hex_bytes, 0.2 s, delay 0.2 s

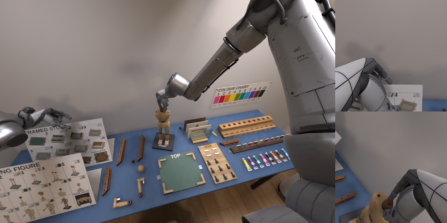R -30 465 539, -1 100 -1, -52 0 85, 11, tips 15 31 134, 16 68 135, 7 48 68, -11 47 60. L -505 464 430, 51 81 27, 49 -2 -87, 34, tips 13 -16 134, 17 -86 136, 7 -47 80, -11 -43 71. Base. Head -13 42. Camera 805, 0 67 74, 100 0 0

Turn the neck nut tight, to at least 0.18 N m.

7FC7FF801800800800FFF800800800800800800800800800800800800806801802800800800AAD800800800800800800800800800800800800800800800800800
